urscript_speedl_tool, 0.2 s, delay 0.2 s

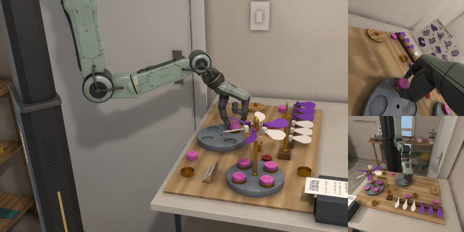R 175 704 1440, 0 99 -10, 99 2 13, 18, tips 19 30 148, 20 80 150, 8 54 76, -14 51 67. Base. Camera 1622, -3 42 91, 100 6 0

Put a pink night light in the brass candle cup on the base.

speedl(in_tool([-0.013, 0.002, 0.015, 0.00, 0.00, 0.00]), a=5)
rq_move(249)
set_thumb([0.000, 0.000, 0.000])
set_index([0.000, 0.000, 0.000])
set_middle([0.000, 0.000, 0.000])
set_ring([0.000, 0.000, 0.000])
set_base([0.000, 0.000, 0.00])
